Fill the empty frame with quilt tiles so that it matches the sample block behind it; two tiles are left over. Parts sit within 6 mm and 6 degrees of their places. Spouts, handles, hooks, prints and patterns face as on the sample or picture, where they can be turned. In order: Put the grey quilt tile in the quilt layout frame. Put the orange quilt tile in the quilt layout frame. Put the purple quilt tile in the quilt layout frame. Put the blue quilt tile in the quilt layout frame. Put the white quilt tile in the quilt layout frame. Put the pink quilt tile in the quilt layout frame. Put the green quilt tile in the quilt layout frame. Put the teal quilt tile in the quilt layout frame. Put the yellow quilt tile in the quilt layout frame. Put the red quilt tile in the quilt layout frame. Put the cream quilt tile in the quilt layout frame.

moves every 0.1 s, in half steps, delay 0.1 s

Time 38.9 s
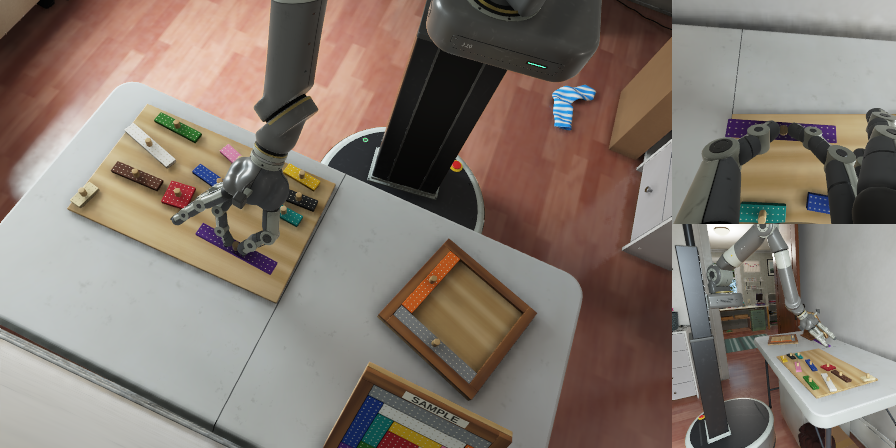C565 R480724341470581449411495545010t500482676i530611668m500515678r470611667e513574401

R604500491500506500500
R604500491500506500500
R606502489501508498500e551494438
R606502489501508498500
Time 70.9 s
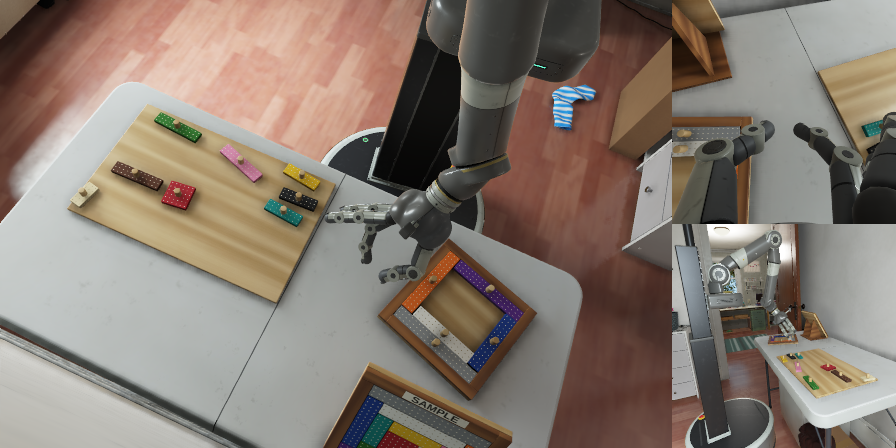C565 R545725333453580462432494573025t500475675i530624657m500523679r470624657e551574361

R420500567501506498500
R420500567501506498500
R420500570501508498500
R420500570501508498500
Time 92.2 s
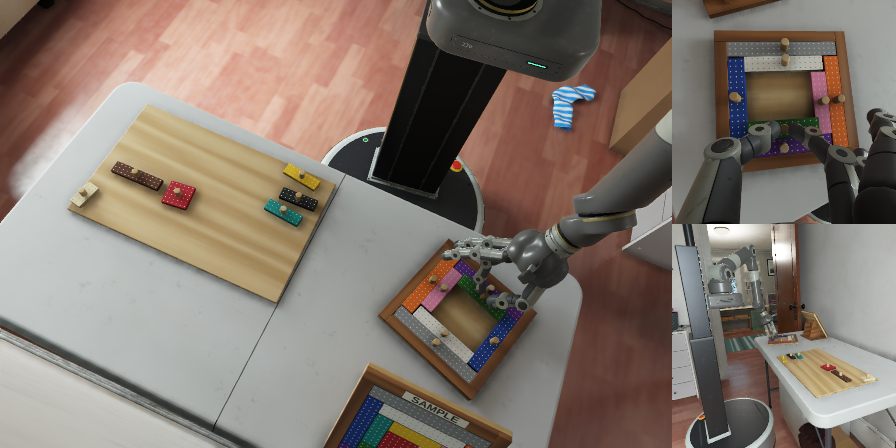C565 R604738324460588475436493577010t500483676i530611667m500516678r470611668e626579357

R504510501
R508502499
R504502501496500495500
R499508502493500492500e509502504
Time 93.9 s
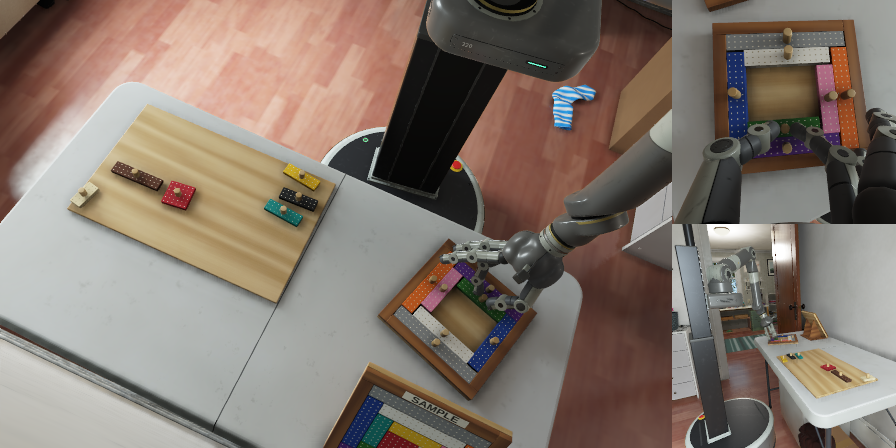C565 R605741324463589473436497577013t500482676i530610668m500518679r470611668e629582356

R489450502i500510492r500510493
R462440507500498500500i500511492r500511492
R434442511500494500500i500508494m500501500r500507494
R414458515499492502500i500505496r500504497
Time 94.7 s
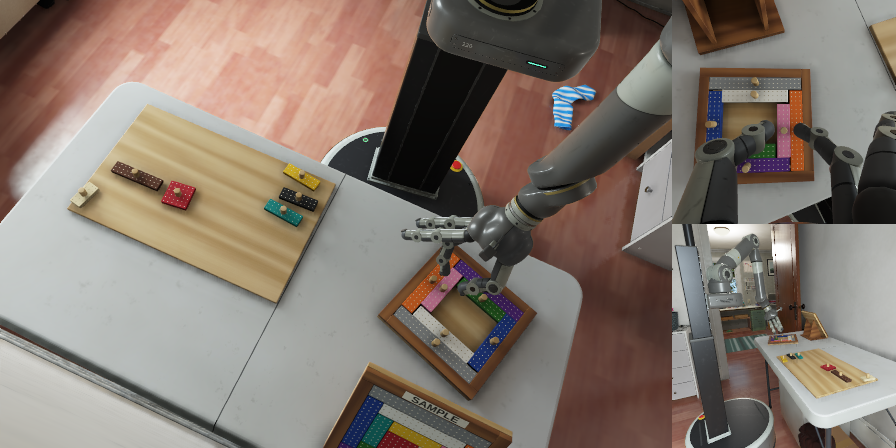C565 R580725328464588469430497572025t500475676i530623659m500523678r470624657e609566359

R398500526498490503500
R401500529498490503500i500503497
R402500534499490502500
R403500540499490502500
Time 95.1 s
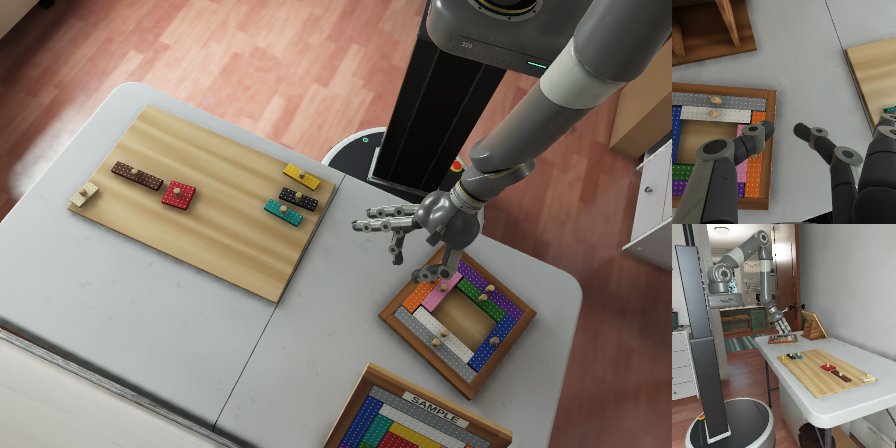C565 R558725334465587465425496566026t500475676i530623659m500523678r470625657e586566356

R403500543498490503500
R407500548498490503500
R411500553498490503500
R413500557498490503500
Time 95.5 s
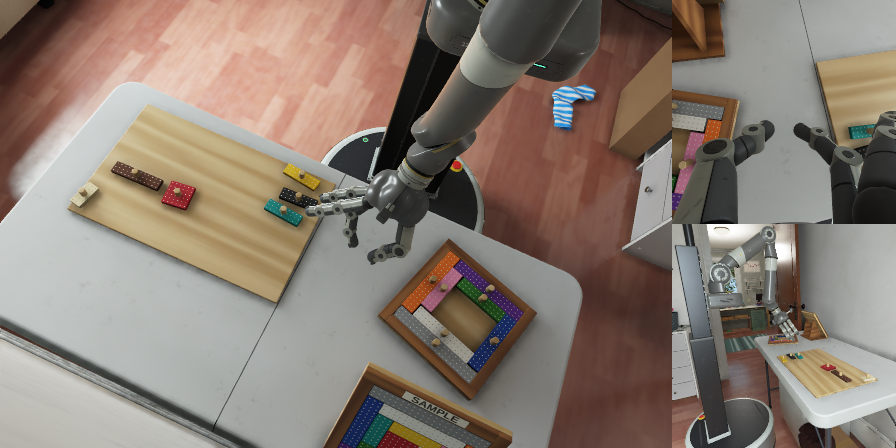C565 R539725342466586462421496561026t500475676i530622659m500523678r470625657e563567360

R415500561499490502500
R418502563497490500500e417510548
R418504566497492500500
R419510565499492502500
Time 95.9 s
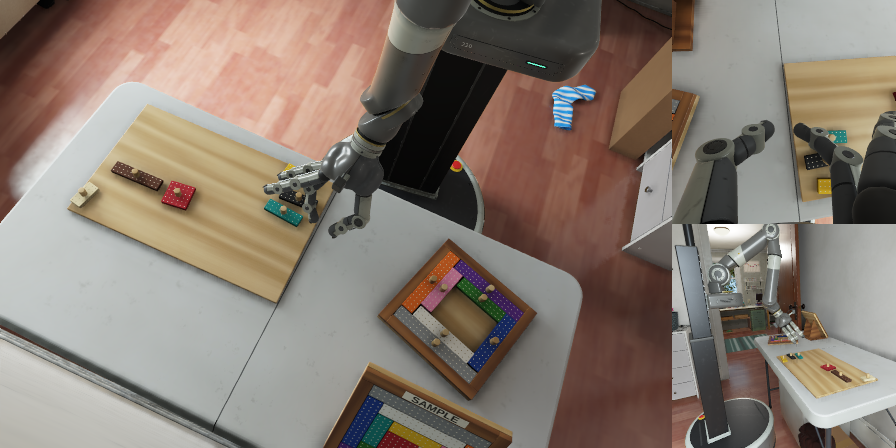C565 R517725356469585457416496553026t500475676i530622659m500523678r470625657e542569370

R423518560498492503500
R441530546499494502500
R463538530e458544509
R482532514e476538495
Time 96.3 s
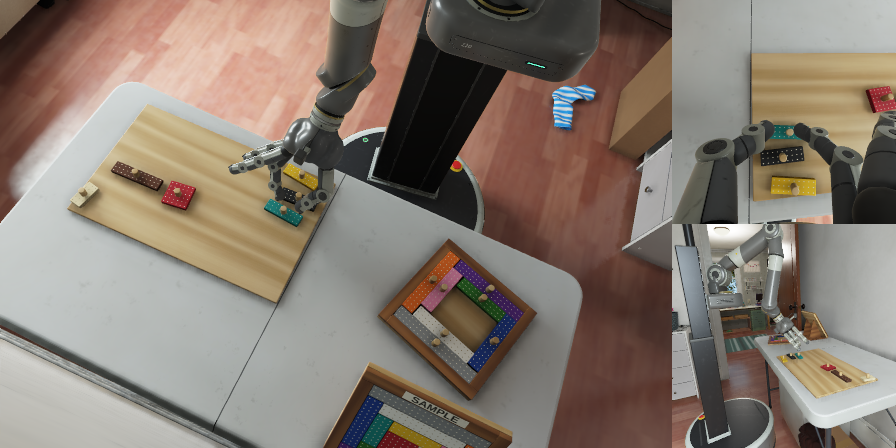C565 R501730369470584454413495549026t500475676i530622659m500524678r470625657e526575380

R495522504
R500514500
R500506500499500502500
R500502500
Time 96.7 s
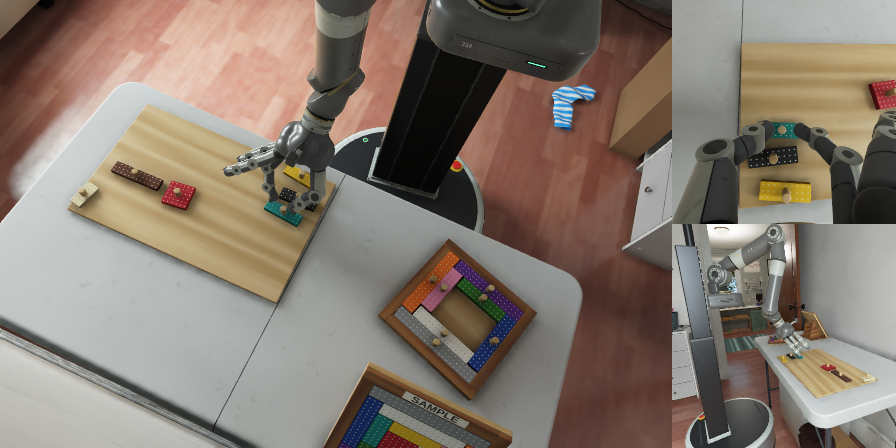C565 R499735371470584455413495548026t500475676i530622659m500524678r470625657e522581379

hold
hold
R501510498
R501518498
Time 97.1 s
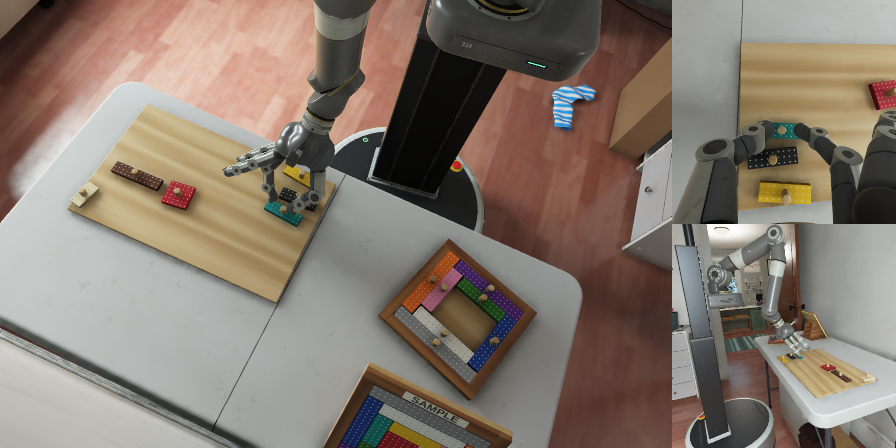C565 R499736371470584454413495548026t500475676i530622659m500524678r470625657e522582379

R501520498
R502518501
R502516501
R500512500t500505500i500503498m500495500
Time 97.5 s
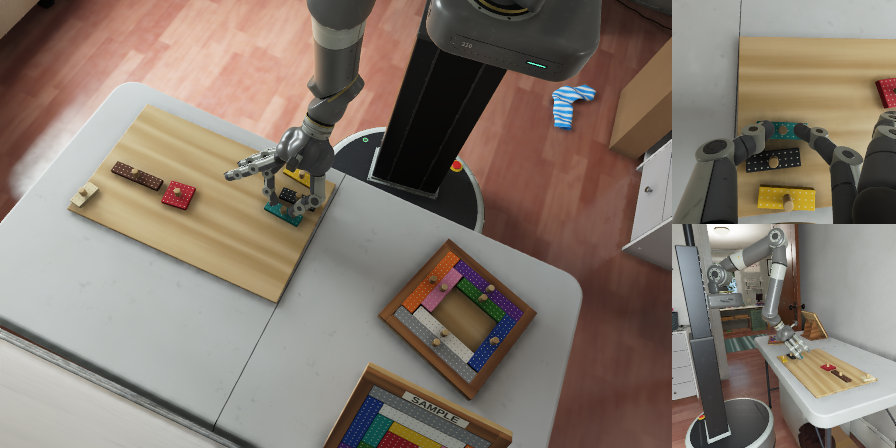C565 R499740371470584454413495548026t500475676i530622659m500524678r470625657e520586378

R500510500t500506500
R500506500m500494500
R500502500t500506500m500494500
R500502500t500505500m500494500
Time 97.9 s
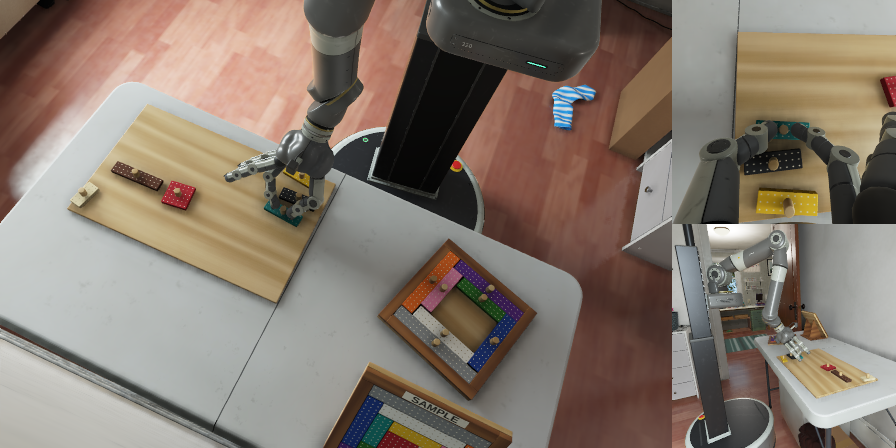C565 R499742371470584454413495548016t500480676i530624657m500519678r470625657e519589378

Rt500505500m500494500
Rt500501499m500497498
Rt500502499i500495504m500494497r500495504
Ri500493506r500493506
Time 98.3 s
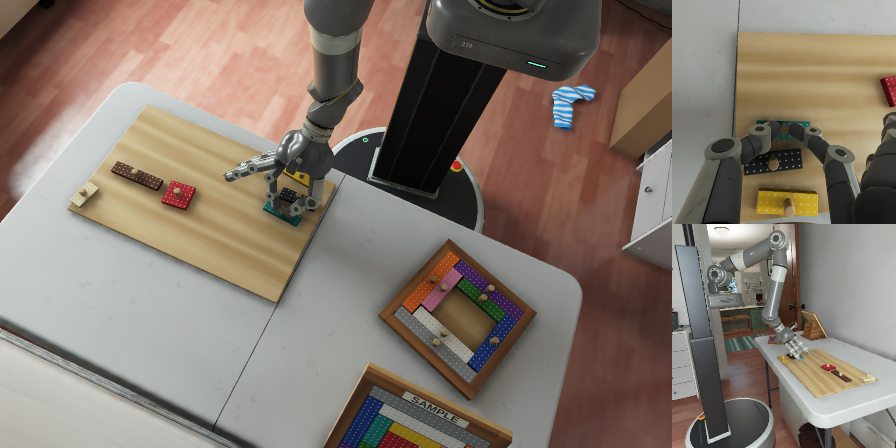C565 R499742371470583454413495548010t500483676i530625657m500516679r470625657e519589378

R500502500i500493506m500495498r500493506
Ri500494505r500493505
Ri500493505r500493505
hold
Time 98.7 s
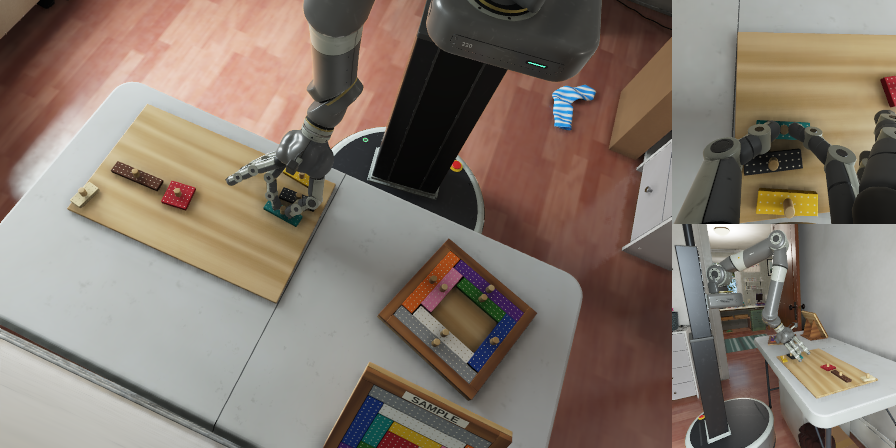C565 R499742371470583454413495548010t500483676i530617663m500516678r470617663e519589378

R500500500i500496503r500496503
R500484500
R504462498e523462500
R518440489500492500500
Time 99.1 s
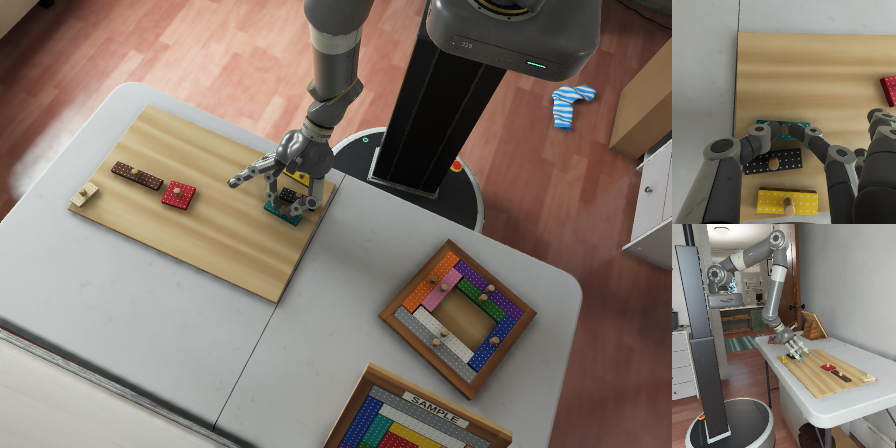C565 R499741371470584454413495548010t500483676i530612667m500516678r470611667e520587378

R538428476500486500500
R559440464502480501500
R577460450500472500500e554456481
R586478445500468500500e549476471
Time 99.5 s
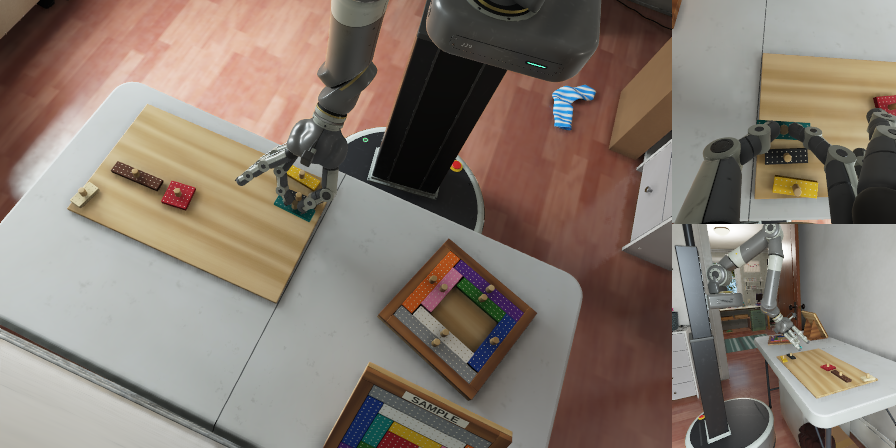C565 R507727366474584452408495540010t500483676i530611667m500516678r470611668e529573379

R589490444500466500500e543488469
R590498443498464499500e541496468
R590500443500464497500e543498469
R590500443501464498500
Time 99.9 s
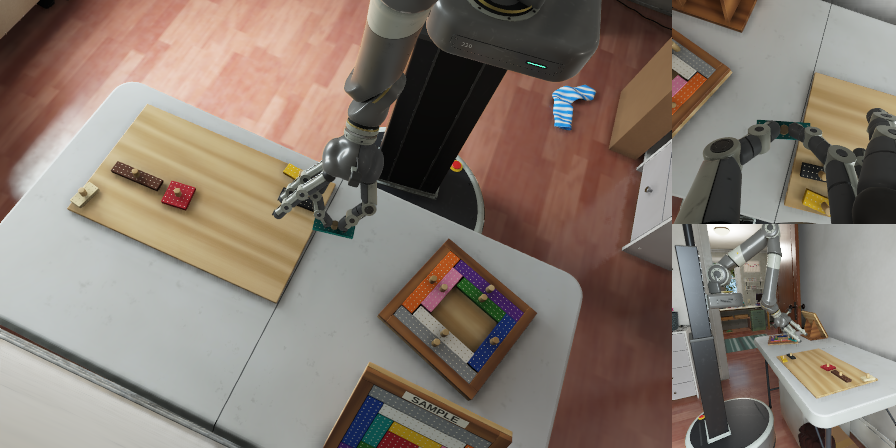C565 R527724353487584447401494515010t500483676i530611667m500516678r470611668e540569372

R589500444500462500500
R589500444500462500500
R587500443500462500500e549498474
R587500443498462499500e551498475
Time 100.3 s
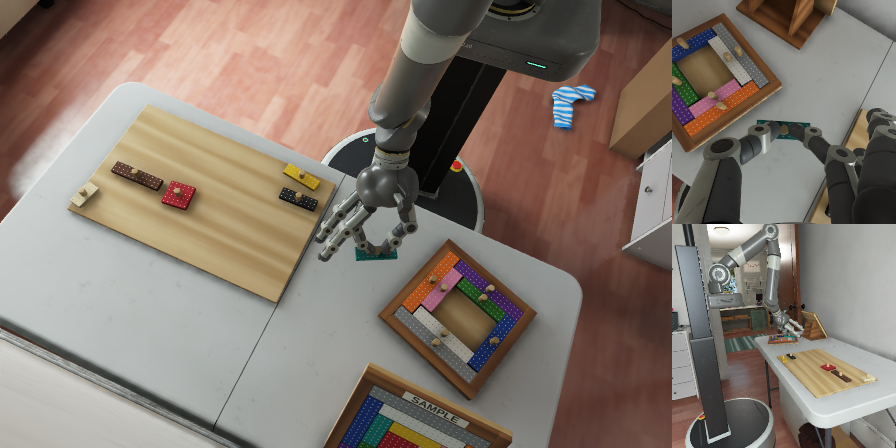C565 R548724341503584446401495486010t500483676i530611667m500516678r470611668e550568366

R590500443498462499500e547498480
R587498443500464500500e545496483
R587498443500464500500e544496485
R589500441500464500500e541502485
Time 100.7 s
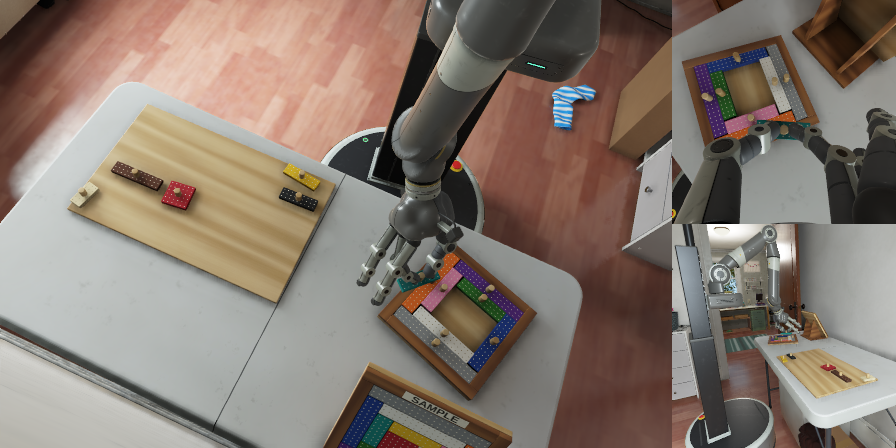C565 R568724328519584449409494458010t500483676i530611667m500516678r470611668e562568361

R591502441501466498500e539506484
R589506441501470498500
R583514445500472500500
R567526457498478499500
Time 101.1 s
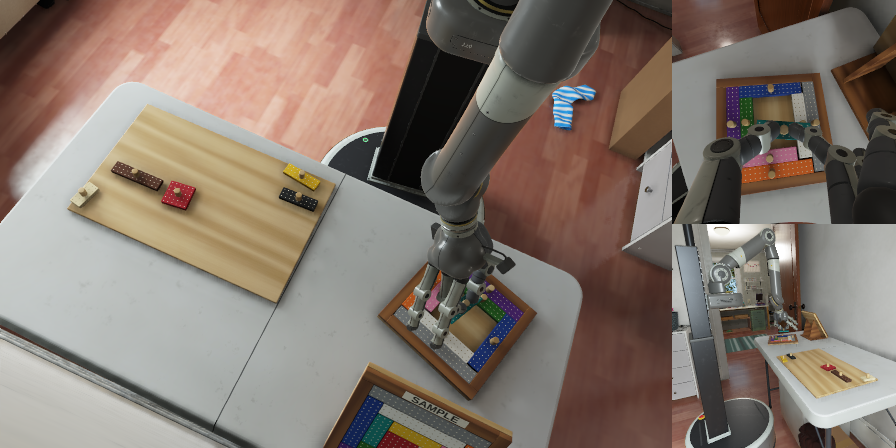C565 R589725315531584456423495436010t500483676i530611667m500516678r470611668e571569357

R546534472498486499500
R522530487500494500500
R507522498500498500500e511520486
R499512502
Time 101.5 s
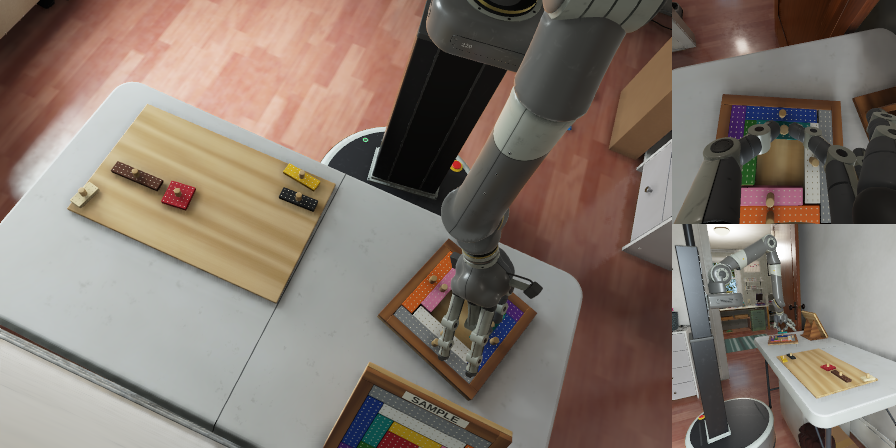C565 R600732308537584460432495427010t500483676i530611667m500516678r470611668e574576352

R497506500
R498502499
hold
R500500500
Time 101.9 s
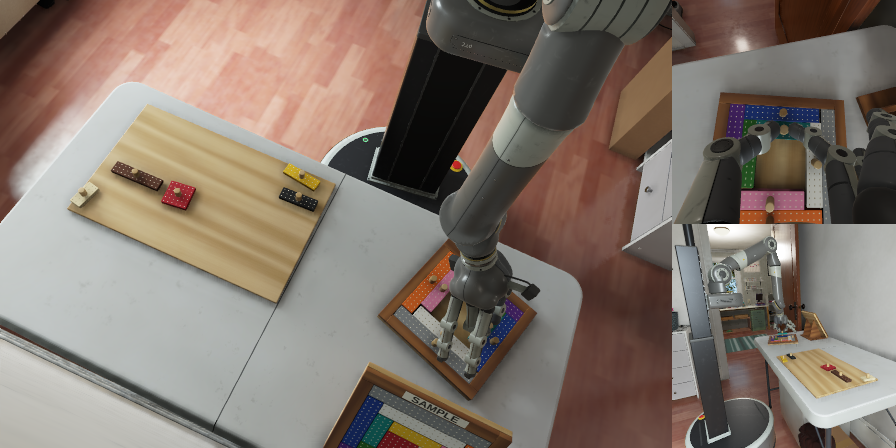C565 R600733308537584460432495427010t500483676i530611667m500516678r470611668e575578350

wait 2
R500502497500498500500
R498506496501496498500
R500512497
R500514500
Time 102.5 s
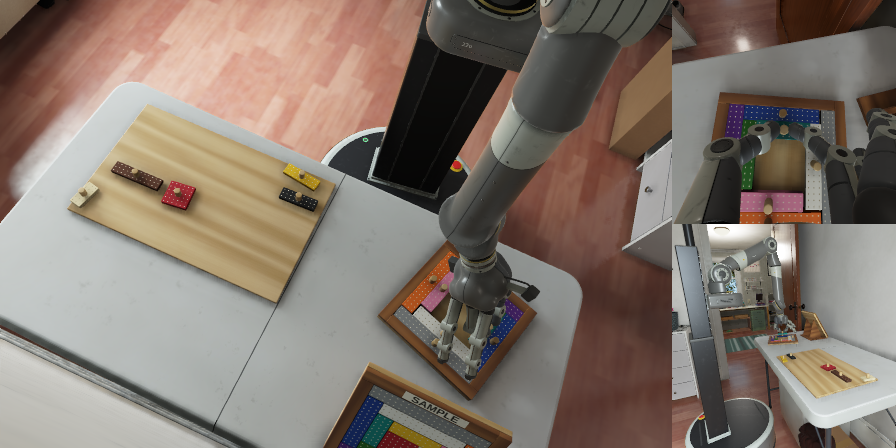C565 R600734307537584460433495426010t500483676i530611667m500516678r470610668e574579350

R500516500
R500516500
R500518500
R500518500
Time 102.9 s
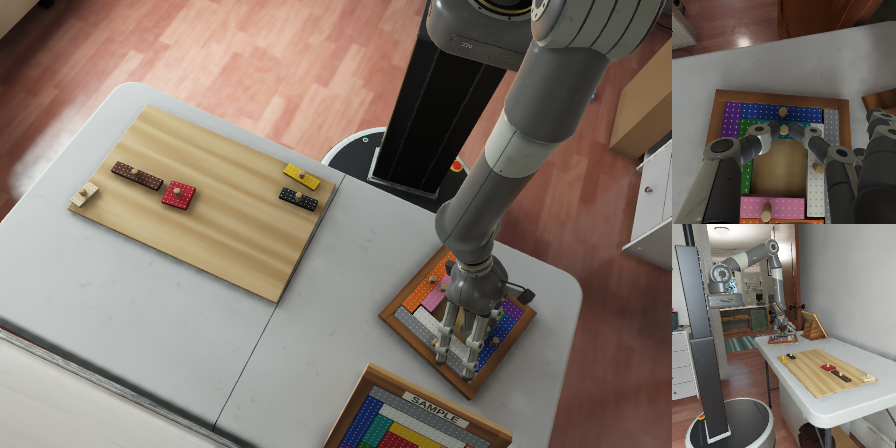C565 R600737307538584461433496426010t500483676i530611667m500516678r470611668e573582349

R501514498
R504508495
R504504498
R502502501
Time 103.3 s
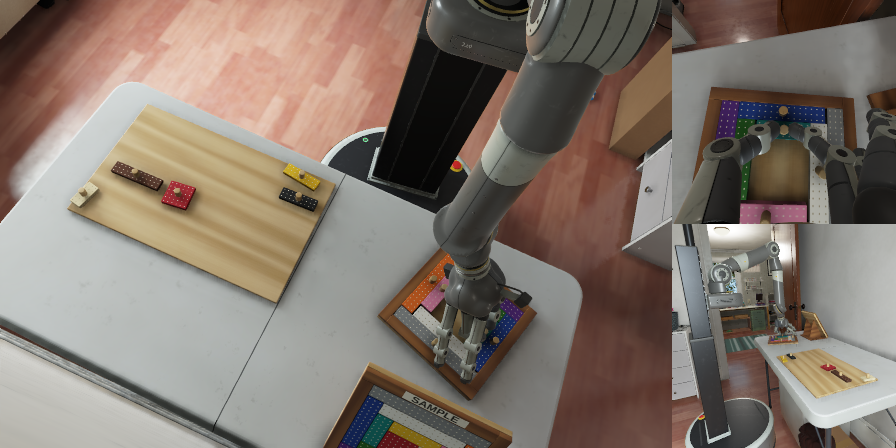C565 R600741307538584461433496426010t500483676i530611667m500516678r470610668e573585347

R500502500
hold
R500500500
hold
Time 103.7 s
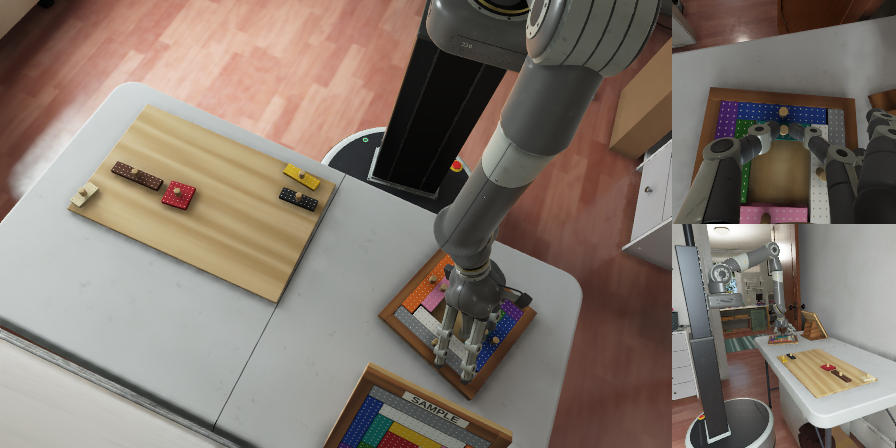C565 R600741307538584461433496426010t500483676i530611667m500516678r470611668e573585347

Ri500499500m500497499
Rt500501500i500499500m500499500
R500502500t500499500i500501500m500501500
Rt500498500i500501500m500502500
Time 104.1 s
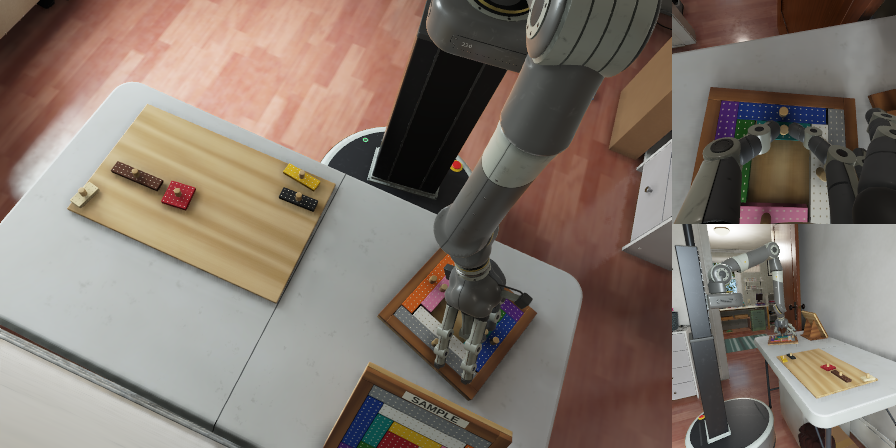C565 R600741307538584461433496426010t500483676i530610668m500516678r470611668e573585347

R500500500t500496500m500503500
R500498500t500495500m500504500
R500492500t500493500i500506495m500505500r500507495
R499472502t500495500i500510492r500510492
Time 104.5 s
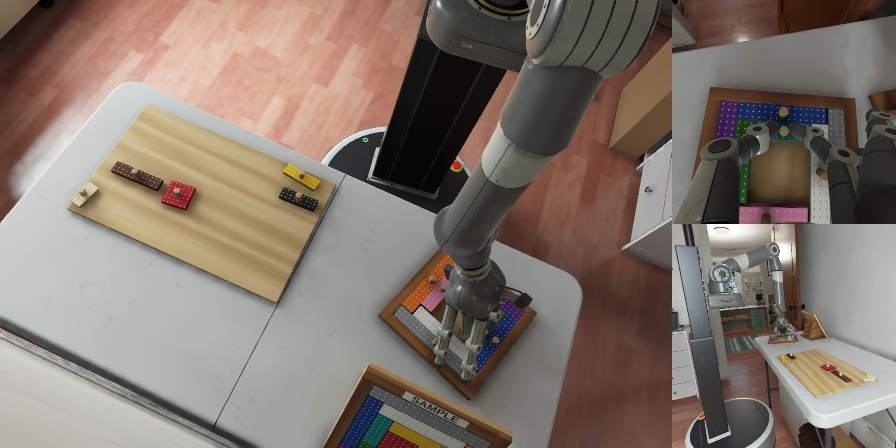C565 R600741307538584461433496426015t500480676i530611668m500518678r470611668e573585347

R492452507i500511491r500511492e500454523
R472440521500506500500i500508494r500508494
R451440539500512500500i500505496r500505496
R433456550500516500500
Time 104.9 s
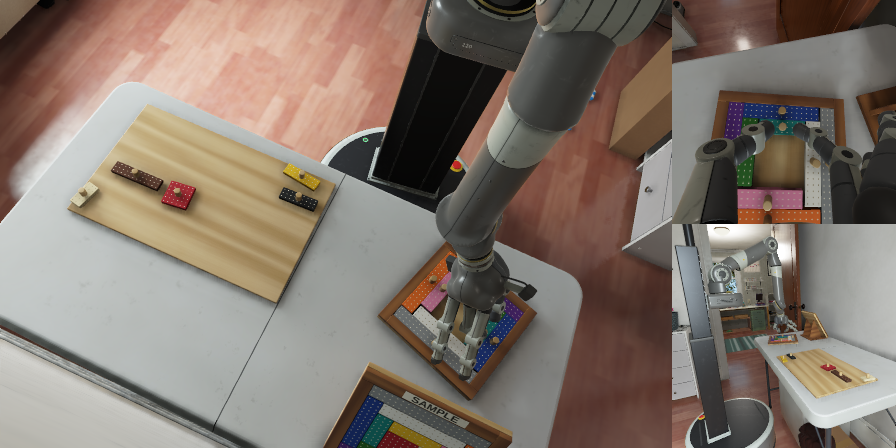C565 R597732309537584460431496427025t500475676i530622659m500523678r470623659e572576352

R423476557500520500500i500501499e464472528
R419490562501522498500r500502498e462486521
R418496563500522500500e458494519
R419500565500522500500e454500518
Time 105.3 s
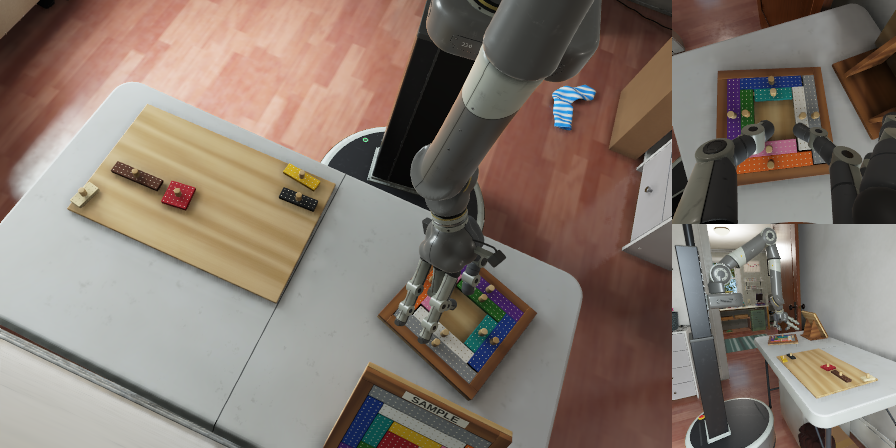C565 R581725321531584455421496438025t500475676i530624657m500523678r470623659e565569359

R421502563500524500500e451502519
R422502564500524500500e450504520
R423500567500524500500e448504523
R424500568500526500500e446506525
